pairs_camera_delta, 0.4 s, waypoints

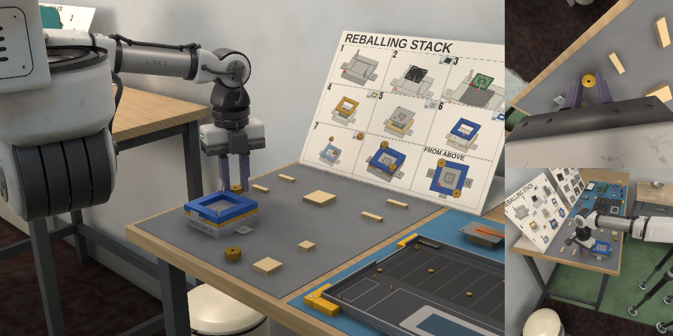R -32 34 1211, 5 94 34, 95 -15 28, 24. Base. Camera 471, -5 -94 -34

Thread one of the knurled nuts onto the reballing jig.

position x=-4 y=-45 z=-25 rotation rx=-0.1 ry=-3.2 rz=-1.2 grip=-24 | base forward=+0 left=+0 turn_left=+0.0
